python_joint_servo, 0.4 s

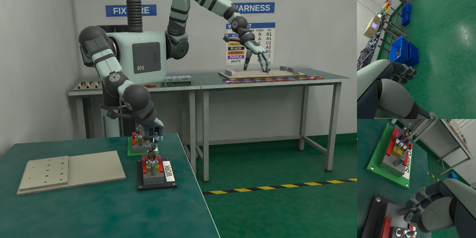R joints 109 28 11 57 -24 -78 -114, 530 -289 59, 0 -1 -100, -47 88 -1, 1, tips 12 32 104, 20 50 106, 4 42 103, -9 34 52. L joints 157 -15 -39 121 -40 -6 -5, 482 288 236, 0 0 -100, -100 0 0, 81, tips 13 10 103, 18 -89 104, 3 -89 105, -11 -90 102. Torso joints 688. Base. Camera 1299 -836 416, -73 63 -27, 66 75 -3
right.servo_j([1.902, 0.482, 0.190, 0.990, -0.423, -1.358, -1.983])
right.gripper.move(0.001)
right.move_thumb(0.012, 0.032, 0.104)
right.move_index(0.020, 0.050, 0.106)
right.move_middle(0.004, 0.042, 0.103)
right.move_ring(-0.009, 0.034, 0.052)
left.servo_j([2.740, -0.255, -0.673, 2.109, -0.698, -0.106, -0.093])
left.gripper.move(0.081)
left.move_thumb(0.013, 0.010, 0.103)
left.move_index(0.018, -0.089, 0.104)
left.move_middle(0.003, -0.089, 0.105)
left.move_ring(-0.011, -0.090, 0.102)
torso.move(0.688)
base.move(0.000, 0.000, 0.000)

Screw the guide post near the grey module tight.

right.servo_j([2.210, 0.683, 0.134, 1.552, -0.167, -0.585, -1.506])
right.gripper.move(0.000)
right.move_thumb(0.015, 0.046, 0.098)
right.move_index(0.018, 0.041, 0.103)
right.move_middle(0.005, 0.042, 0.103)
right.move_ring(-0.009, 0.034, 0.049)
left.servo_j([2.739, -0.253, -0.673, 2.106, -0.698, -0.109, -0.093])
